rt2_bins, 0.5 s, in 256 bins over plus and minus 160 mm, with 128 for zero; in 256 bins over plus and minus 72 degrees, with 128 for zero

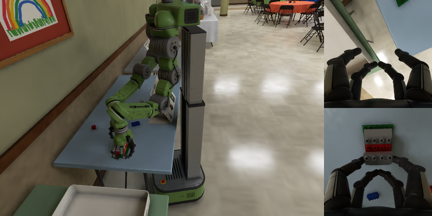R 399 181 854, 0 0 -100, 97 -22 0, 57, tips 18 -35 146, 18 38 146, -18 5 146, -18 -4 146. L 335 463 975, 0 0 -100, -72 -69 0, 76, tips 18 46 147, 18 -46 146, -18 -8 147, -18 8 147. Base. Camera 205 1171 1680, -8 -84 -54, -99 13 -6

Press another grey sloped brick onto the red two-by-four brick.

0 126 126 117 128 128 128 169 128 128 128 128 128 128 128 128 128 128 128 128 128 128 128 128 128 128 101 128 128 128 128 128 128 128 128 128 128 128 128 128 128 128
